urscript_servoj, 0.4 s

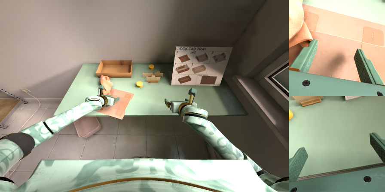R joints 5 30 -33 133 18 -91 -108, 432 -186 923, 77 1 -64, 0 -100 -1, 110. L joints 31 43 -55 91 30 -41 -130, 542 232 796, 68 -22 -70, -30 -95 1, 65. Torso joints 367. Base. Head 0 54. Camera 129 0 1393, 58 0 -81, 0 -100 0
servoj([0.0902, 0.5176, -0.5729, 2.3202, 0.3177, -1.5956, -1.8898]) # right
rq_move(0) # right
servoj([0.5424, 0.7459, -0.9633, 1.5935, 0.5285, -0.7233, -2.2768]) # left
rq_move(104) # left
set_torso([0.367])
set_base([0.000, 0.000, 0.0000])
set_head([0.0005, 0.9484])

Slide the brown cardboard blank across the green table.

servoj([0.0918, 0.5166, -0.5732, 2.3184, 0.3186, -1.5962, -1.8903]) # right
servoj([0.5302, 0.7112, -0.9759, 1.5127, 0.4800, -0.6517, -2.2934]) # left
